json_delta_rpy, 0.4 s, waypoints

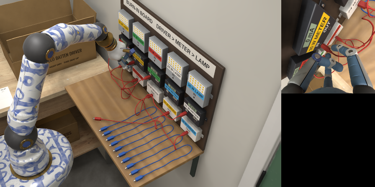R 604 175 159, 55 0 -83, -83 0 -55, 27, tips 0 28 102, 16 9 147, -16 9 147. Base. Camera 25 -831 1053, 40 61 -68, 85 -53 2

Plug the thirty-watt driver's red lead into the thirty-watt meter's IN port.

{"arm": {"position": {"x": 0.0, "y": -0.1, "z": 0.1}, "rotation": {"roll": 0.1, "pitch": 0.0, "yaw": -0.1}, "grip": 0.01, "thumb": {"thumb_x": 0.0, "thumb_y": -0.1, "thumb_z": 0.1}, "index": {"index_x": -19.2, "index_y": -10.1, "index_z": -10.6}, "middle": {"middle_x": 19.7, "middle_y": -10.6, "middle_z": -10.8}}}
